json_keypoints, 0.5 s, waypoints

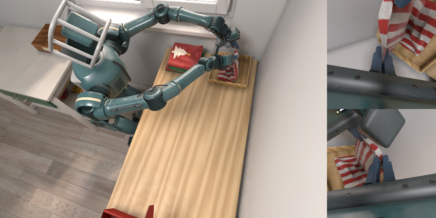R 719 123 220, 72 54 -43, 68 -44 59, 8. L 742 220 192, 59 4 -81, -81 8 -59, 2. Base. Camera 525 -567 1045, -17 41 -89, 99 9 -14
{"right": {"points": [632.7, 57.9, 272.5, 709.6, 128.8, 212.1, 728.9, 116.4, 228.7]}, "left": {"points": [671.1, 215.0, 288.5, 733.1, 221.2, 185.3, 751.0, 219.5, 198.4]}, "base": [0.0, 0.0, 0.000]}

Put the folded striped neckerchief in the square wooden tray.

{"right": {"points": [660.5, 55.5, 200.9, 749.0, 120.8, 151.2, 763.7, 108.9, 168.5]}, "left": {"points": [698.1, 210.2, 217.4, 774.6, 212.9, 124.4, 789.3, 211.5, 138.8]}}
